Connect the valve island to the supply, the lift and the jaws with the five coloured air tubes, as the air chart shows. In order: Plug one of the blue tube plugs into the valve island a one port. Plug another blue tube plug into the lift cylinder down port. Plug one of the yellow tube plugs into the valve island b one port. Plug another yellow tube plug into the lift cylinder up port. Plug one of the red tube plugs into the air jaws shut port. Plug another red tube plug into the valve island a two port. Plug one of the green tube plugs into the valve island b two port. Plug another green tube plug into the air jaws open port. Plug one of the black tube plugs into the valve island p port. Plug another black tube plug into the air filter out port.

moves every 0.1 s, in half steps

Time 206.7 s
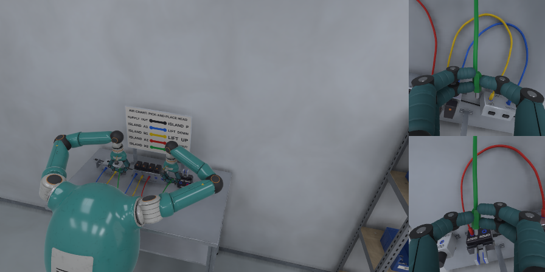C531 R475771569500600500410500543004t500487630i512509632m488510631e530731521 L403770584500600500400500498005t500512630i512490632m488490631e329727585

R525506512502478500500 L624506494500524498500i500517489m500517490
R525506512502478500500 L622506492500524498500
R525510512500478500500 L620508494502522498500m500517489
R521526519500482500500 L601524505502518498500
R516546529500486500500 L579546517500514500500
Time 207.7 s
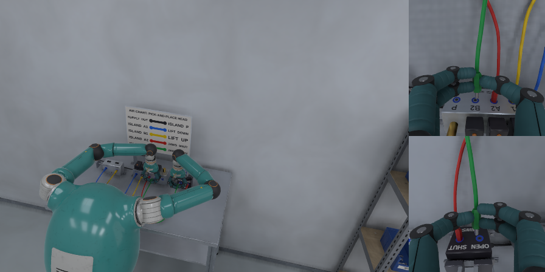C531 R483795585500600500402500522004t500488630i512509632m488510631e527744525 L443794593500600500402500521005t500512629i512491632m488490632e370739583

R505546544 L511546543
R506526532i500483488 L506524534
R503514520 L503514520
R503506510 L503506510
R500500504
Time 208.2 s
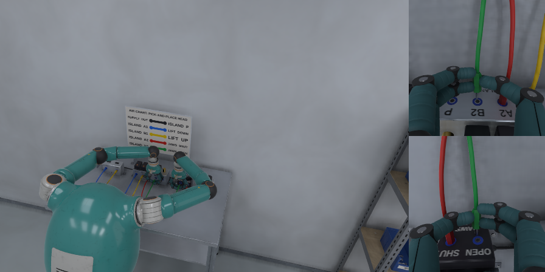C531 R484803592500600500402500522004t500488630i512509632m488510631e524748529 L445802601500600500402500521005t500512629i512491632m488490632e373742581

hold
hold
R500500500500498500500
R500500502500496500500 L498504502500504500500
R500500504500494500500 L496506504500506502500
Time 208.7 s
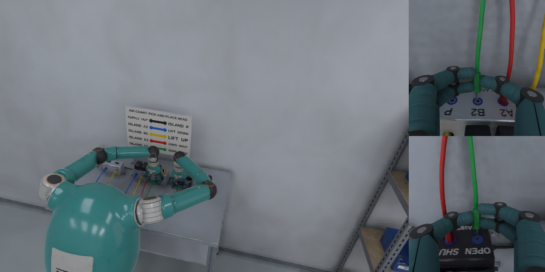C531 R484802593500600500402500520004t500488630i512509632m488510631e524748529 L445802601500600500403500523005t500512629i512491632m488490632e373742581

R500500506500494500500 L497506508500504502500
R501500508 L501504510
R503500510500498500500 L503502510
R503500510 L503500510
R503500510 L503498510
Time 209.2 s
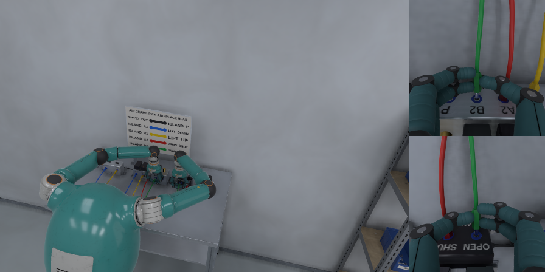C531 R485803595500600500401500517004t500488630i512509632m488510631e523748530 L445803604500600500403500524005t500512629i512491632m488490632e374743581

R501500510 L503500510
R503500510 L503500510
R503500512 L501500512
R501500514 L503498514
R501500516 L503498516
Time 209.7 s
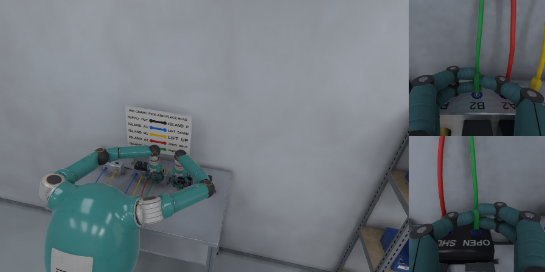C531 R485803597500600500401500517004t500488630i512509632m488510631e522748532 L446803606500600500403500524005t500512630i512491632m488490632e376743580

R503500518 L503500518
R503500516 L503500518
R503500520 L503498520
R504500524 L506500524
R506500528 L506500528
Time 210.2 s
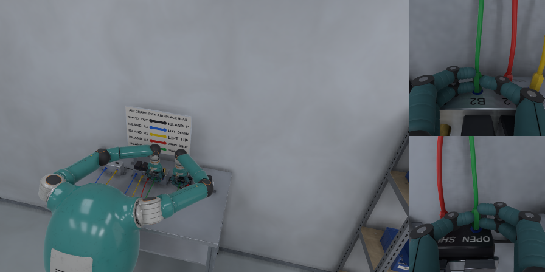C531 R486802599500600500401500517004t500488630i512509632m488510631e520749533 L446803608499600500403500524005t500512630i512491632m488490632e378743579

R506500530 L506500528
R500504504500500500500 L502504506500500500500
R500502504 L500502504
hold
hold
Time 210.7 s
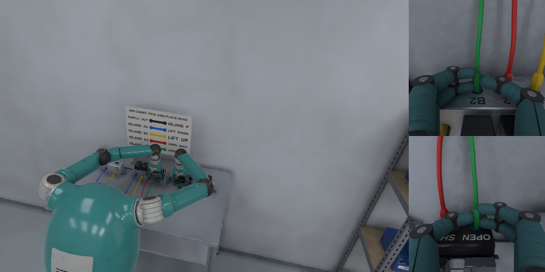C531 R486802599500600499401500517004t500488630i512509632m488510631e520748533 L446803608499600499403499524005t500512630i512491632m488490632e378743579

hold
hold
R500500502502500500500 L500500502502500498500
R498500498 L500500500
hold
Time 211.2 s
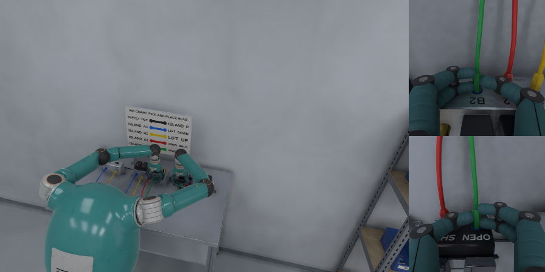C531 R486802599500600500401500517004t500488630i512509632m488510631e521748533 L446803608500600500403500524005t500512630i512491632m488490632e377743580

L500500498
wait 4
Rt500517487i500485489m500485490 L500500500t500483488i500515489m500515490
R498500500t500509494i500493494m500493495 Lt500491494i500507494m500508495
Rt500500498i500503497m500502498 L500500502t500500498i500498497m500498498
R500500502t500496500i500506499m500505500 L500498502t500504500i500494498m500495499
R500498502t500496500i500507499m500506500 Lt500505500i500494499m500495499
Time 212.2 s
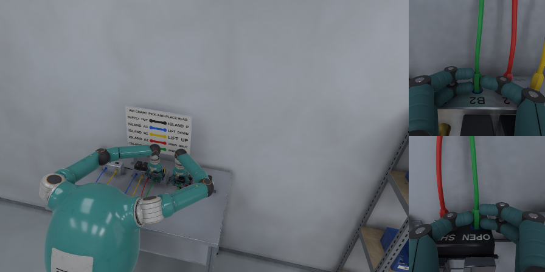C531 R486802599500600500401500517009t500486629i512512630m488512630e521748533 L446802608500600500403500524010t500514629i512487630m488487630e377743580

R500496500t500496500 L500494500t500505501i500495500m500495500
R500488496t500492500i500508500m500508500 L500484496t500509501i500492500m500492500
R499476490t500494500 L497472490i500494500m500494500
R497462480 L494460476t500504500
R496452468500502500500m500502500 L488452467
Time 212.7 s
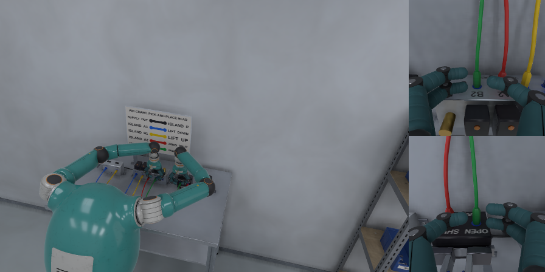C531 R485796596500600500401500517025t500478629i512521631m488521631e522746532 L445795604500600500403500524026t500523630i512479630m488480630e375740581

R501446456506506500500 L470450464500492500500
R514446447514514497500 L448456465502484498500
R532452444524524494500 L424468473506476496500e403486525
R544458443532532494500 L405476482508470493500e389488520
R552460442538536493500 L393482489506466494500
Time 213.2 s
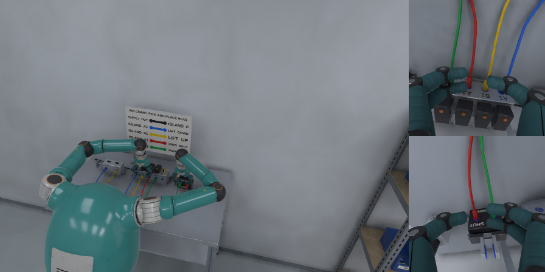C531 R492783582506598520407498536026t500478629i512521631m488521631e533738515 L427786598504600506400504505026t500522629i512479630m488479630e354736586

R554460444538538493500 L393480489506464494500
R558462446536540494500 L391484489508464493500
R563458450532542496500 L393482491508464493500
R567456455524544500500 L395484491506466494500
R576454461518546503500 L393482491508464495500
